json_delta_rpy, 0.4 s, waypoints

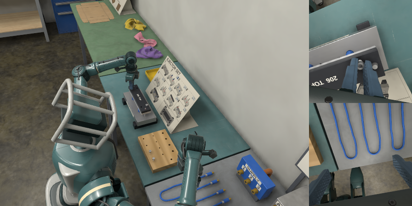R 384 -251 247, 0 0 -100, 0 -100 0, 110. L 400 468 153, 0 0 -100, 56 83 0, 11. Base. Camera 15 -673 1140, 32 66 -68, 92 -39 5

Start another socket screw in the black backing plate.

{"left": {"position": {"x": -0.3, "y": 0.3, "z": -6.1}, "rotation": {"roll": 0.1, "pitch": 0.2, "yaw": 0.0}, "grip": 0.00}, "base": {"forward": 0.1, "left": -0.1, "turn_left": 0.0}}
